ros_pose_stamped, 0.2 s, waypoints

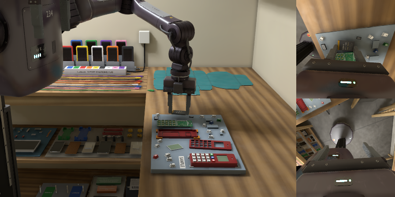R 229 -104 401, 0 0 -100, 0 -100 0, 110. L 435 372 51, 0 -1 -100, 100 7 0, 52. Base. Camera 697 -893 530, -27 91 -32, 96 29 0
right_pose: {position: {x: 0.2292, y: -0.1045, z: 0.4011}, orientation: {x: 1.000, y: 0.000, z: -0.001, w: 0.001}}
right_gripper: {position: 0.1100}
left_pose: {position: {x: 0.4353, y: 0.3722, z: 0.0510}, orientation: {x: 0.683, y: 0.731, z: -0.003, w: 0.001}}
left_gripper: {position: 0.0515}
base: {forward: 0.0000, left: 0.0000, turn_left: 0.000}

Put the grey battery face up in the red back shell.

right_pose: {position: {x: 0.2295, y: -0.1047, z: 0.4010}, orientation: {x: 1.000, y: 0.000, z: 0.000, w: 0.001}}
left_pose: {position: {x: 0.4370, y: 0.3350, z: 0.0533}, orientation: {x: 0.913, y: 0.409, z: -0.002, w: -0.002}}
left_gripper: {position: 0.0492}
base: {forward: -0.0002, left: -0.0007, turn_left: 0.000}
